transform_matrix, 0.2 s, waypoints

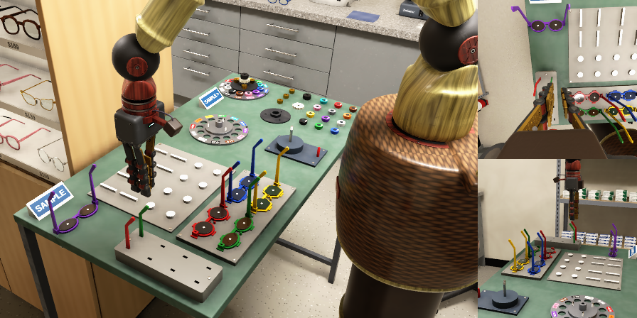R 625 150 162, 3 -3 -100, -42 -91 2, 16. Base. Camera 378 920 754, 6 -83 -55, -100 -9 3
matrix: 0.906 -0.422 0.028 0.625 -0.421 -0.907 -0.030 0.150 0.038 0.015 -0.999 0.162; gripper: 0.016
base: 0.000 0.000 0.000

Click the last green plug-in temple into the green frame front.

matrix: 0.905 -0.422 0.045 0.640 -0.421 -0.906 -0.031 0.162 0.053 0.009 -0.999 0.151
